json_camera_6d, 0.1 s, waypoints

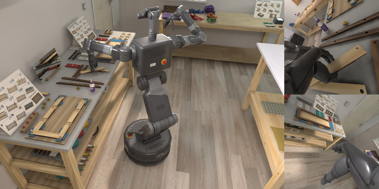R 259 -640 2048, -1 79 62, -72 -43 54, 96, tips 15 -12 123, 21 106 124, 4 106 125, -13 107 122, -28 104 102. L -475 -237 2024, 0 76 65, -30 -62 73, 33, tips 15 -23 124, 24 -71 125, 6 -71 125, -9 -36 61, -21 -40 53. Base. Camera 1119, 1 -79 -62
{"right": {"position": [0.259, -0.640, 2.048], "rotation": [-0.691, 0.438, -0.576, -0.723, -0.433, 0.538], "gripper": 0.096, "thumb": [0.015, -0.012, 0.123], "index": [0.021, 0.106, 0.124], "middle": [0.004, 0.106, 0.125], "ring": [-0.013, 0.107, 0.122], "little": [-0.028, 0.104, 0.102]}, "left": {"position": [-0.475, -0.237, 2.024], "rotation": [-0.955, 0.195, -0.222, -0.295, -0.620, 0.727], "gripper": 0.033, "thumb": [0.015, -0.023, 0.124], "index": [0.024, -0.071, 0.125], "middle": [0.006, -0.071, 0.125], "ring": [-0.009, -0.036, 0.061], "little": [-0.021, -0.040, 0.053]}, "base": [0.000, 0.000, 0.000]}

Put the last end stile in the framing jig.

{"right": {"position": [0.260, -0.640, 2.048], "rotation": [-0.693, 0.441, -0.570, -0.721, -0.434, 0.540], "gripper": 0.096, "thumb": [0.015, -0.012, 0.123], "index": [0.021, 0.106, 0.124], "middle": [0.004, 0.106, 0.125], "ring": [-0.013, 0.107, 0.122], "little": [-0.028, 0.104, 0.102]}, "left": {"position": [-0.475, -0.307, 1.968], "rotation": [-0.801, 0.381, -0.462, -0.599, -0.521, 0.608], "gripper": 0.018, "thumb": [0.016, -0.039, 0.120], "index": [0.023, -0.062, 0.123], "middle": [0.006, -0.063, 0.123], "ring": [-0.009, -0.036, 0.061], "little": [-0.021, -0.040, 0.053]}, "base": [0.000, 0.000, 0.000]}
